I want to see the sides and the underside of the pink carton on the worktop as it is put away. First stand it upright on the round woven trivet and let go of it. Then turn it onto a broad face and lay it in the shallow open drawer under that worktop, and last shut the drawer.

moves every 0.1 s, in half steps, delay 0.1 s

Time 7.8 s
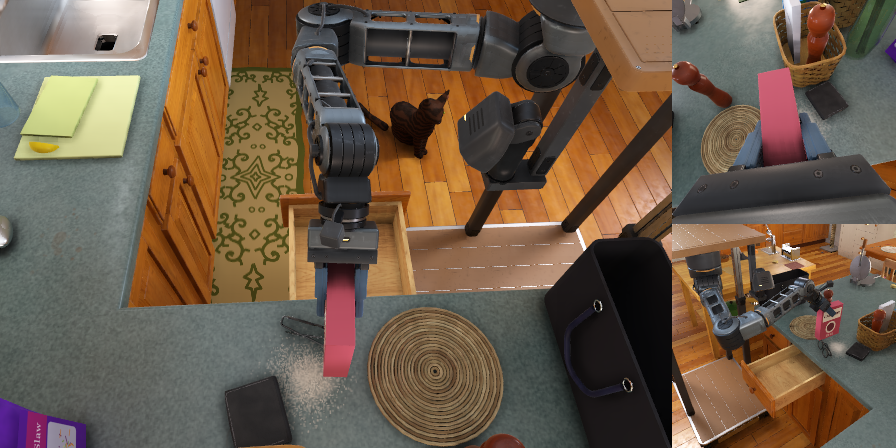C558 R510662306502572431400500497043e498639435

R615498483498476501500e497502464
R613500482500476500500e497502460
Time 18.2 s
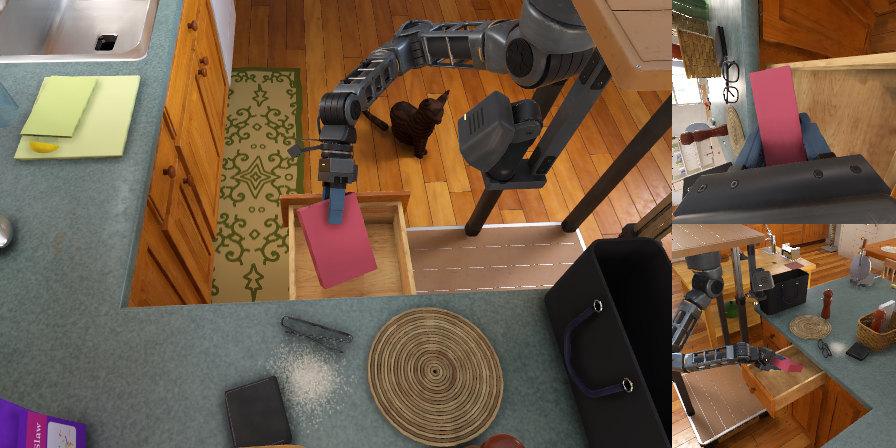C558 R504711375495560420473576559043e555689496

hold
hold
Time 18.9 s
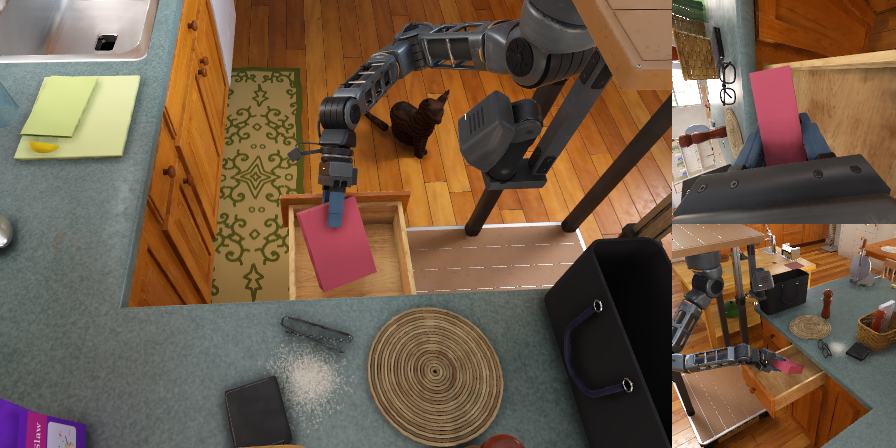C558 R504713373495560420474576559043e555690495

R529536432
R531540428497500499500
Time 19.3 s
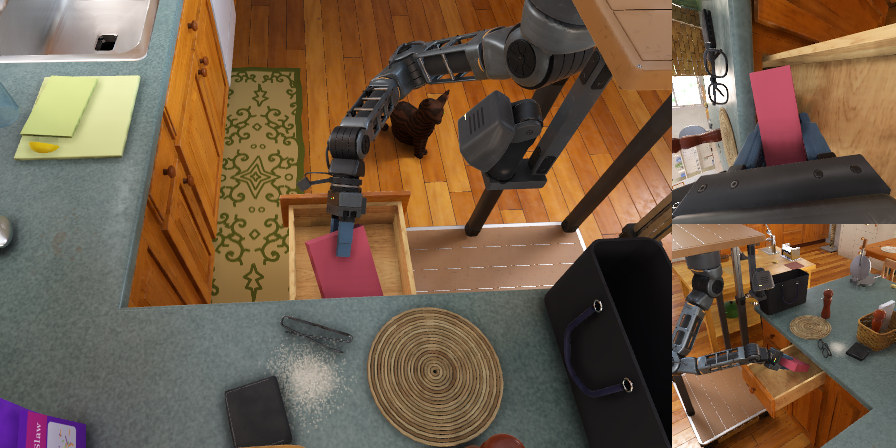C558 R510722357494558419473577558043e553701483

R521538457
R516530472
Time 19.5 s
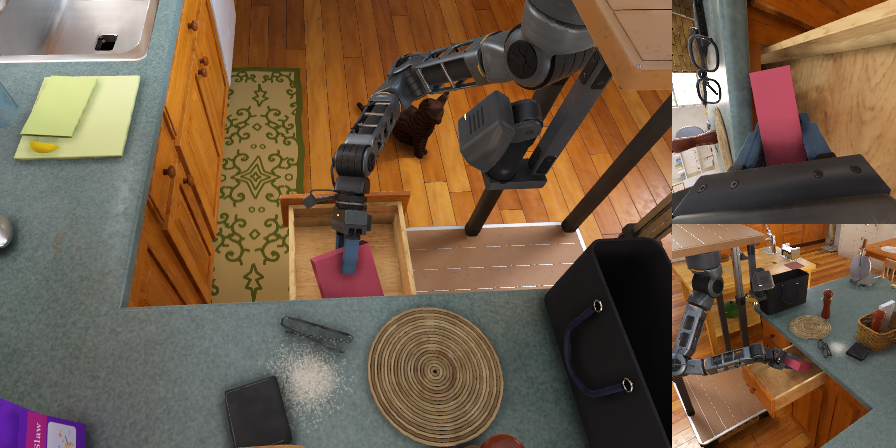C558 R512726352494559419473577558043e553703481

R513522478500500500532
R506510490
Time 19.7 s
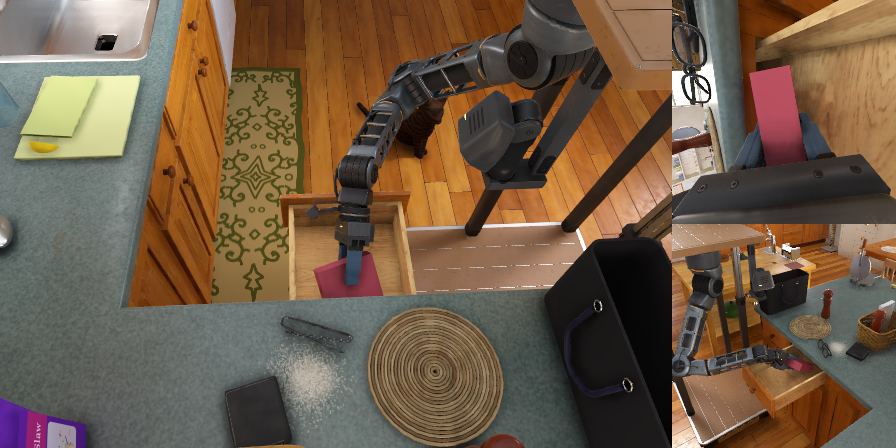C558 R514730349494558419473577558043e554706478

hold
hold
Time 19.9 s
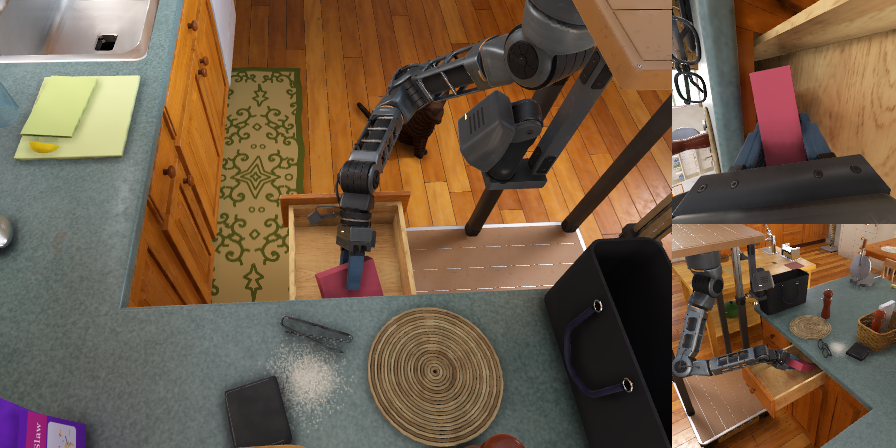C558 R515731347494558419473577558043e554707477

hold
hold
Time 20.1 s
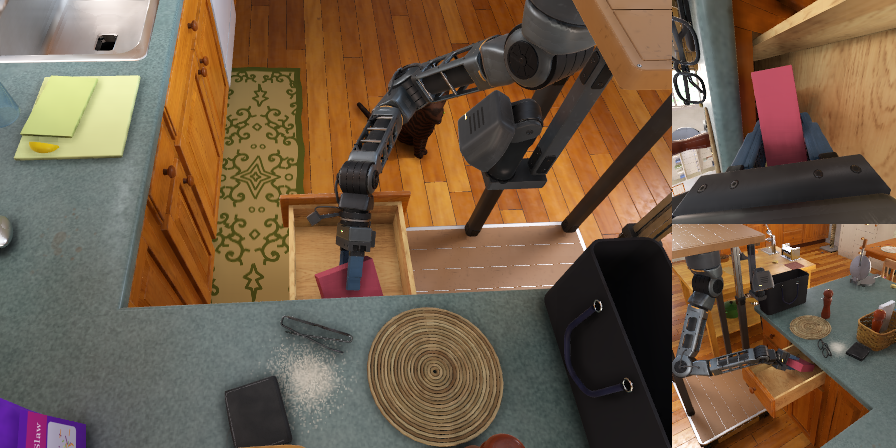C558 R515732347494558419474577558050e554707477

hold
hold
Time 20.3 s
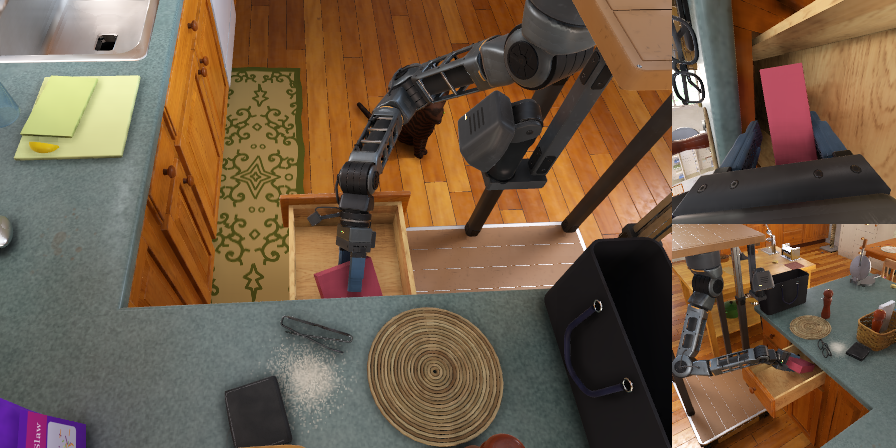C558 R515732347494558419473577558074e554707477

R501500502501500502518
R497510514507500503500
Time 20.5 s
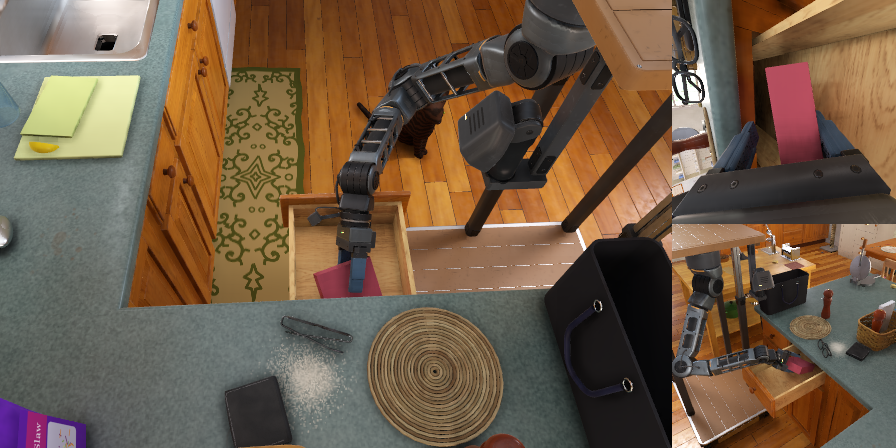C558 R515732347494558419473577558080e554707477

R489522525513502506500e500496507
R487530529516502507500e500496507
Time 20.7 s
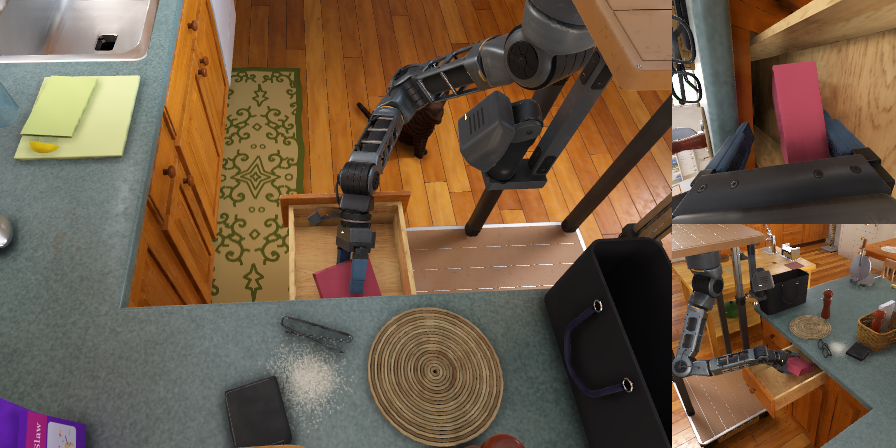C558 R514734349493561421472575560093e554706478

R489532528518500508500e497492507
R492532526518500508500
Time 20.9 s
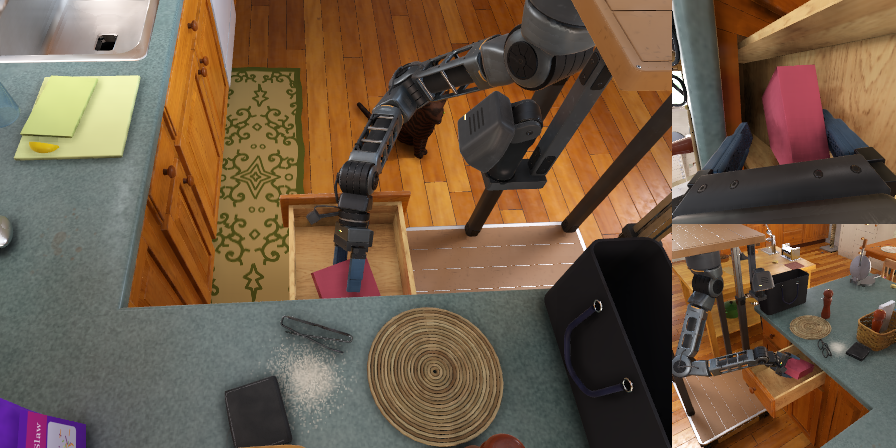C558 R512738352491565425470570565093e554706479

R493530523516500507500
R492526521513500506500
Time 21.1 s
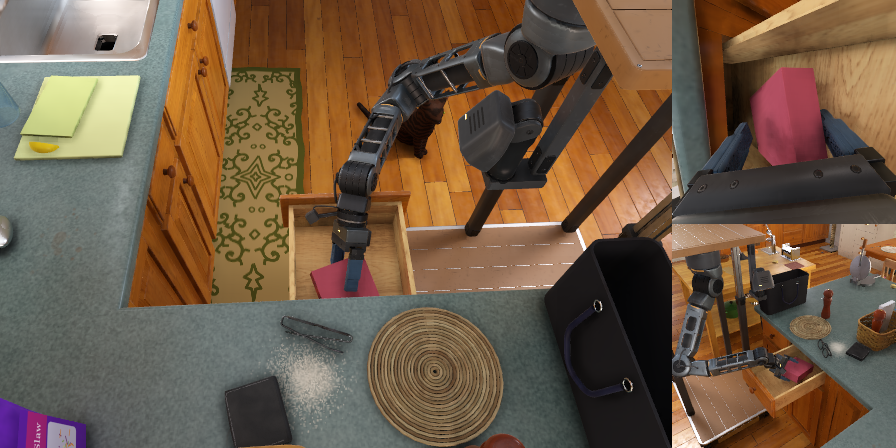C558 R512741354489569428469566568093e554705479

R491520524510500506500
R492510526
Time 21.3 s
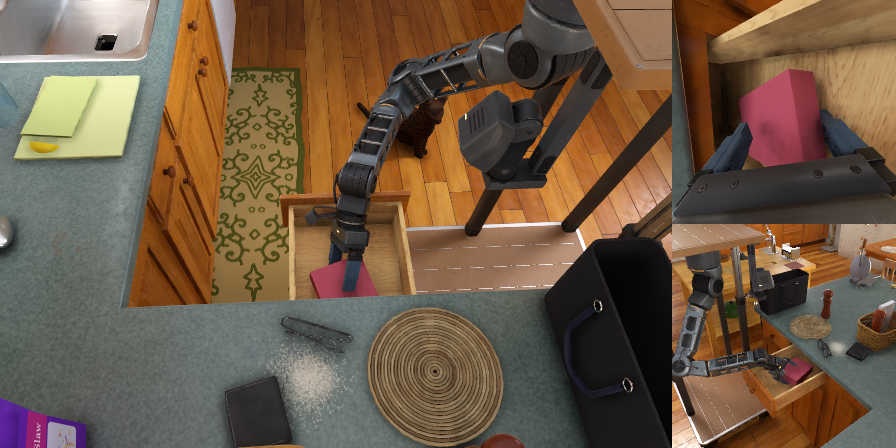C558 R510745357487573433467561572093e553704480

R491500524
hold
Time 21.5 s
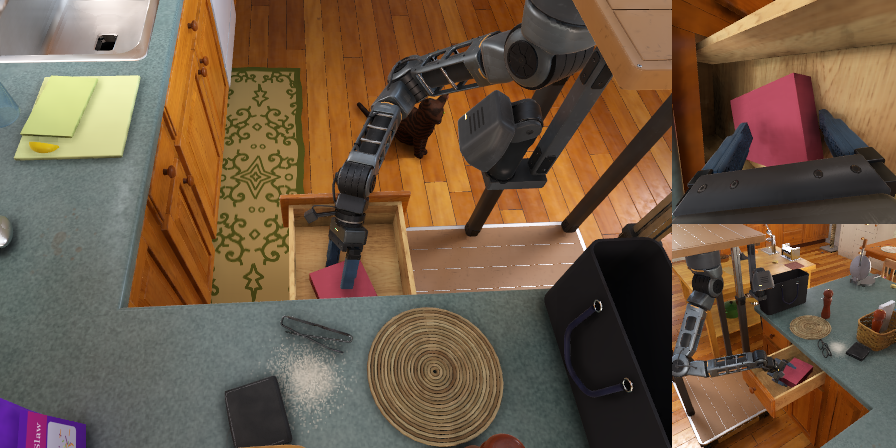C558 R509746360487573433466560573093e554703481

hold
R501496502
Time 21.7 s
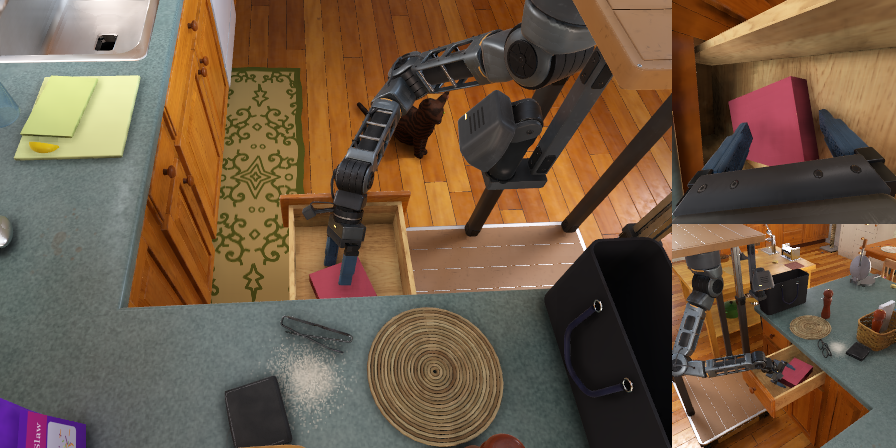C558 R508746361487574433467560573093e554702482

R501496502
R501494502500500500460
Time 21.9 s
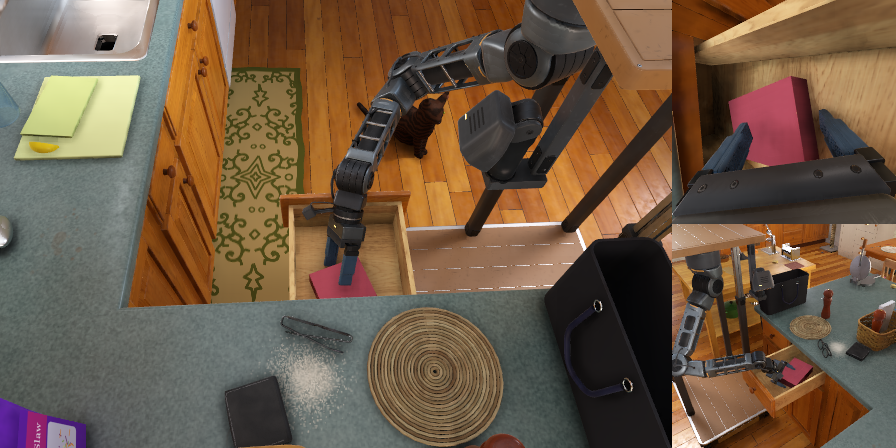C558 R508746361487574434467560573093e554702482

R502472503499502498460
R501446509498504497460e497492511
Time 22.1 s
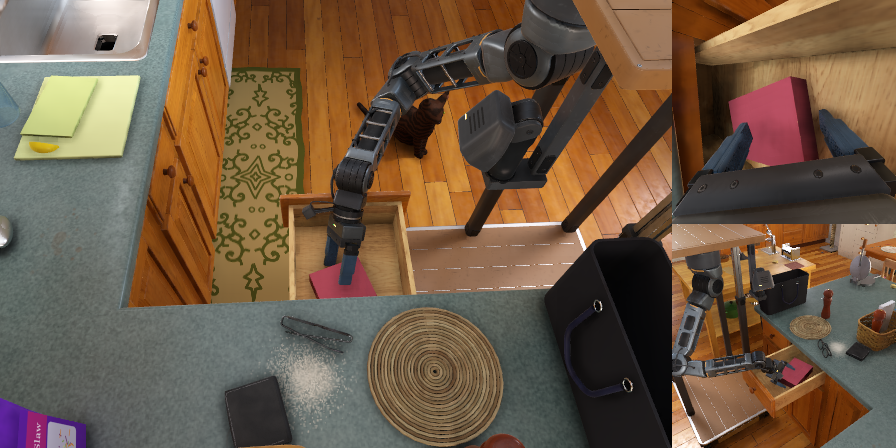C558 R508746361487574434467560573093e553702483

R501420513497506495500e495486515
R502402515494506494500e491476520
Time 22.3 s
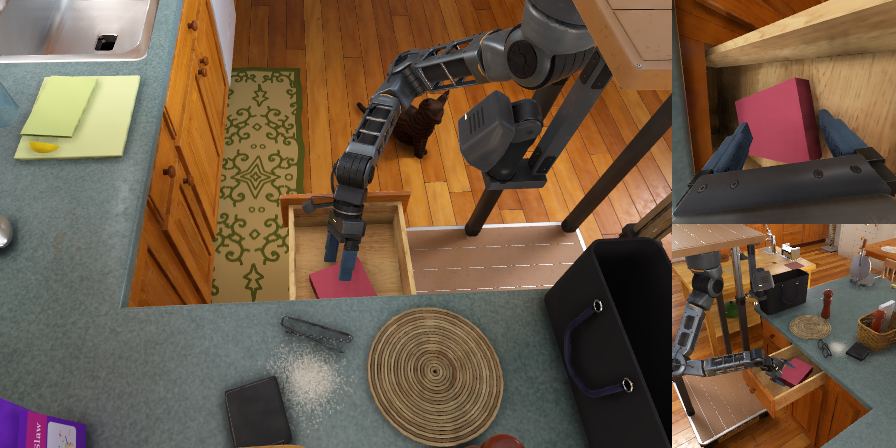C558 R508738363487573433469561573093e553700485

R501396521493506492500e488468523
R499398529493508492460
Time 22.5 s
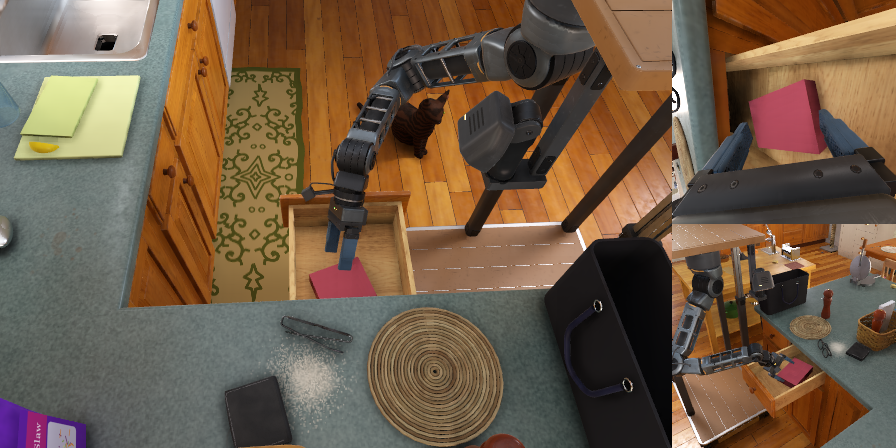C558 R508730364487572432472563573092e552699486

R493412546493508492460
R486430566493506492460
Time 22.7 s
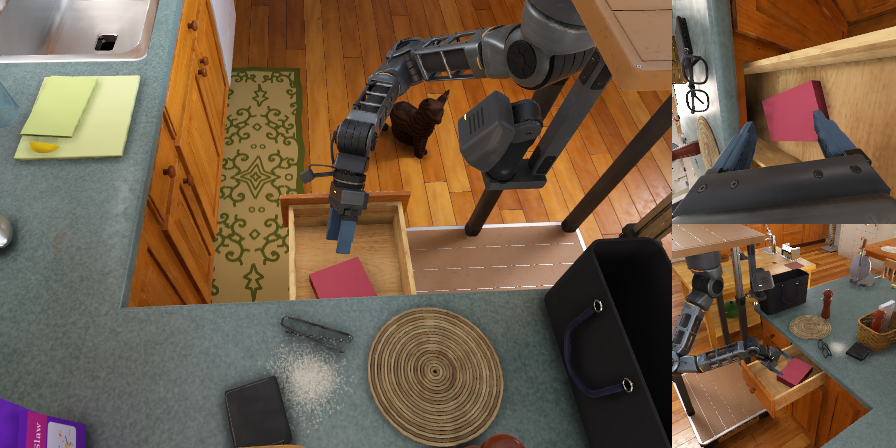C558 R507717369487571431477566572069e552692491

R481458586494506494460
R477484598494506494460
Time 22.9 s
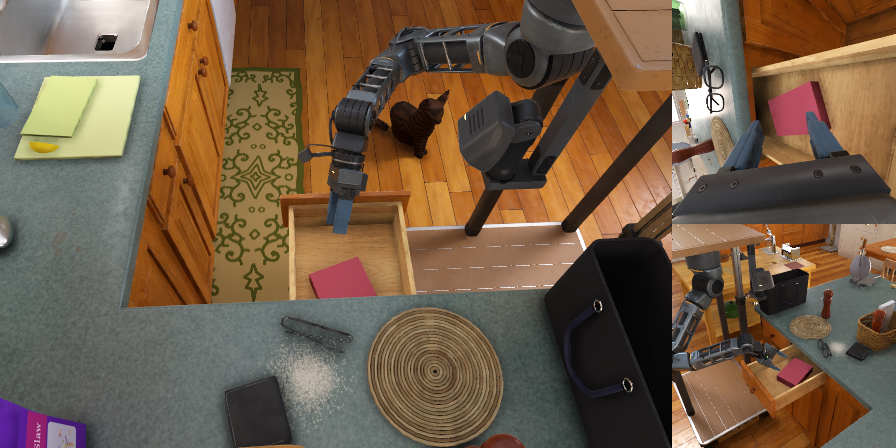C558 R506711375487570430480568571056e553690494

R476498600494506494460
R474502601495504496462
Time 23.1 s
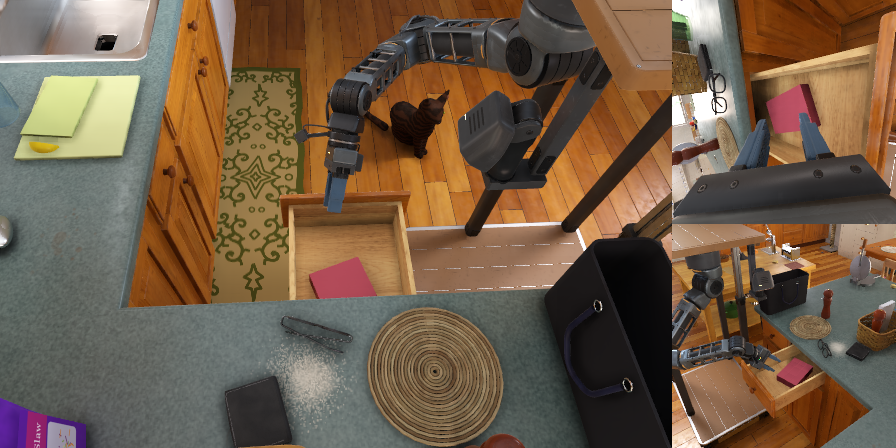C558 R503710386486569429483569570038e560687501

R474502601495504496500
R477506598497504495500
